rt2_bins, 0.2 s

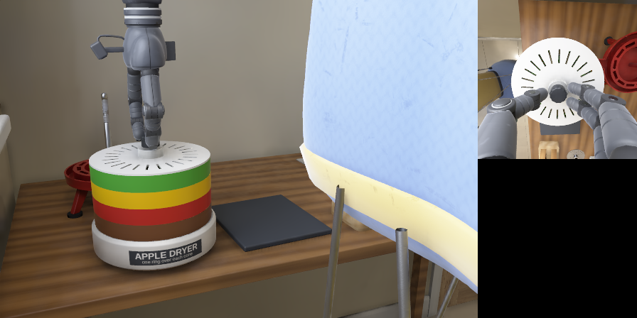R 621 166 218, 1 0 -100, 99 -16 1, 35, tips 0 -29 177, 15 28 178, -15 28 178. Base. Camera -141 389 400, 85 -44 -28, -46 -89 0

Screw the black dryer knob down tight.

0 128 128 128 128 128 128 213 128 132 128 128 124 128 128 124 128 128 128 128
